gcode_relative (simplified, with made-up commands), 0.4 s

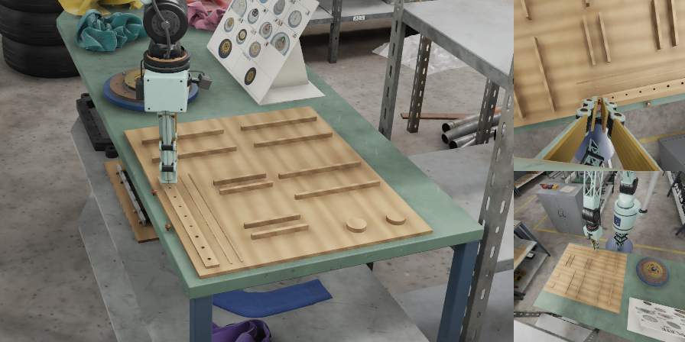R 621 249 56, 0 0 -100, 34 -94 0, 9. Base. Camera 1235 -1117 919, -26 83 -50, 95 32 4

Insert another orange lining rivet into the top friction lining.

G91 G1 X-23.1 Y28.6 Z37.5 A0.0 B0.0 C0.0 S0.4
